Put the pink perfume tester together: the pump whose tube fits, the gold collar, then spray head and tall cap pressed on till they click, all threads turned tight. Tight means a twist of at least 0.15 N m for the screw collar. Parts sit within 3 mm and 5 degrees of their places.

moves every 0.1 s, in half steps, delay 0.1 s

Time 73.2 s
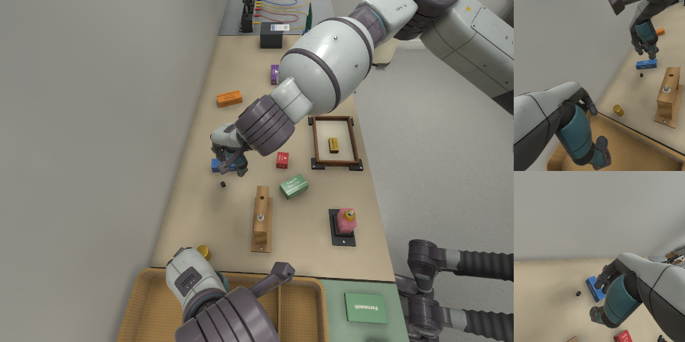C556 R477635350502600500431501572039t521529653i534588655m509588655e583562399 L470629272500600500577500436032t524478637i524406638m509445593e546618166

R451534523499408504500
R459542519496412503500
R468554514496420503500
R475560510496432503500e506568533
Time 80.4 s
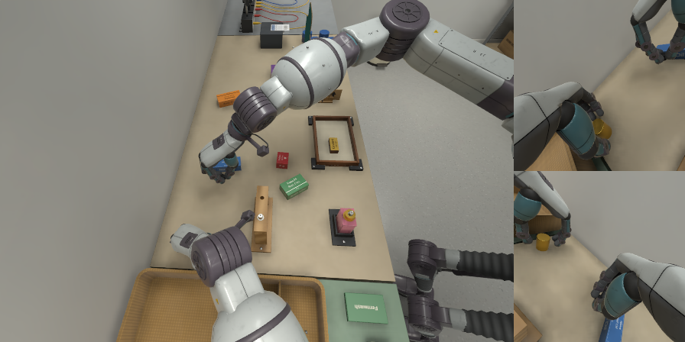C556 R468654354500600500402500483002t522545653i534564654m508570654e590587419 L456663298500600500590500456052t522478653i534406654m509406654e535632188

R579418466500502500500
R592434460
R600450456
R606462455498500500500e547462524
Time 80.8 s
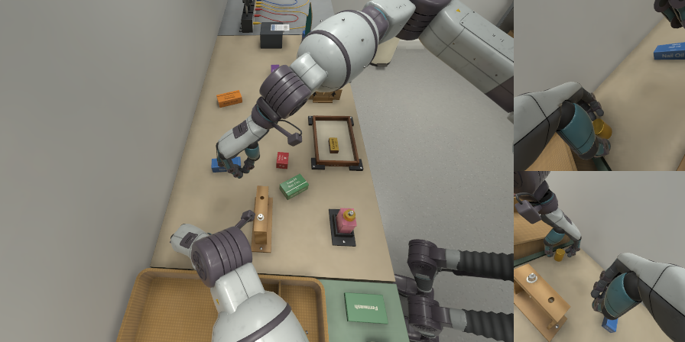C556 R486637347499600500401499483002t522545653i534564654m508570654e598576424 L456663298500600500590500456052t522478653i534406654m509406654e535632188

R611470452e547464522
R613474452e542466517
R611478450e531486517
R611478450500500498500e524508520
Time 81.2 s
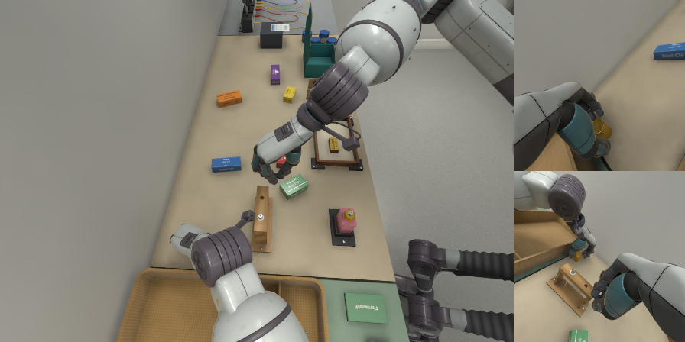C556 R509630336497600500401497483002t522545653i534564654m508570654e609568430 L456663298500600500590500456052t522478653i534406654m509406654e535632188

R611478452e521506517
R611478452e512510512
R611476450500502498500e510500508
R611482450e504492499
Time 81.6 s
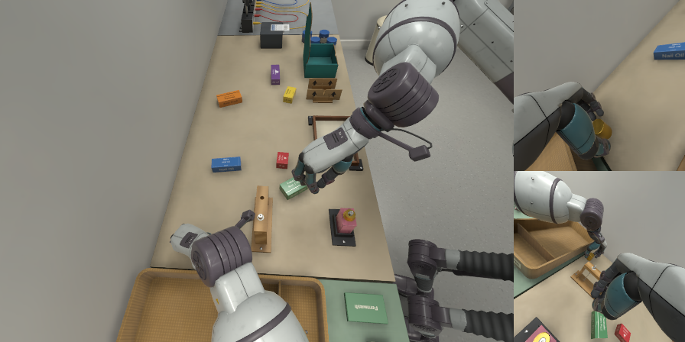C556 R530626327497600500401497484002t522545653i534564654m508570654e613569433 L456663298500600500590500456052t522478653i534406654m509406654e535632188

R600496454500500498500e492512499
R583512463e486520498
R551526477
R522528488500500498500
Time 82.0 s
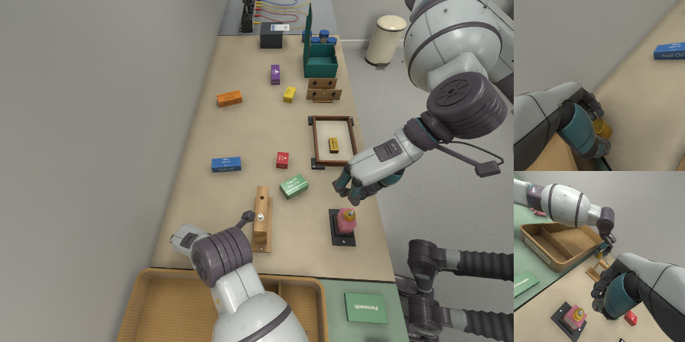C556 R553625318496600500401496484002t522545653i534564654m508570654e613570434 L456663298500600500590500456052t522478653i534406654m509406654e535632188

R506520497
hold
hold
hold
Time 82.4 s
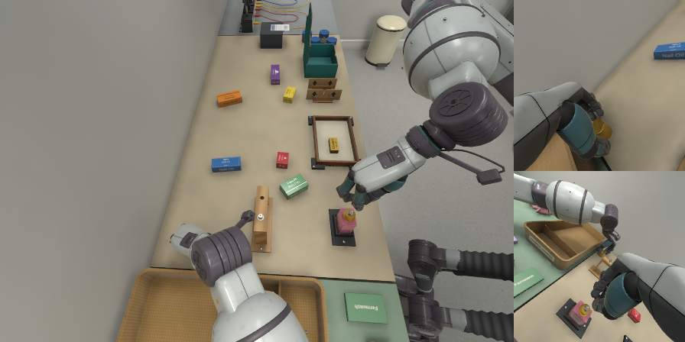C556 R554629317497600500401497485002t522545653i534564654m508570654e612572433 L456663298500600500590500456052t522478653i534406654m509406654e535632188

hold
hold
R500500500
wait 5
L502500500
hold
hold
hold
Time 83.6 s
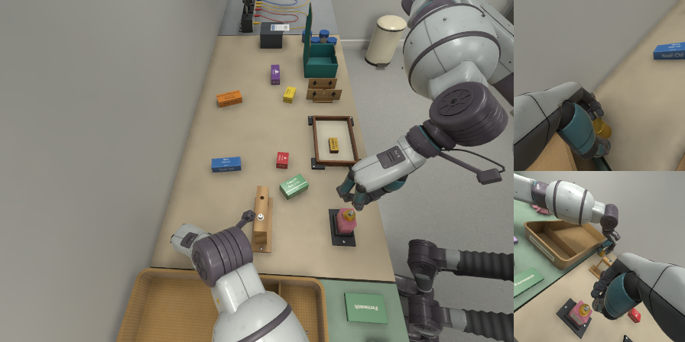C556 R554629317497600500401497485002t522545653i534564654m508570654e612572433 L456663298500600500590500456052t522478653i534406654m509406654e535632188

R502510500 Lt500497500i500503500m500503500
R502522500 Lt500496500i500505500m500505500
R504538499 Lt500496500m500505500
R506548499 L500500500t500496500i500504500m500505500
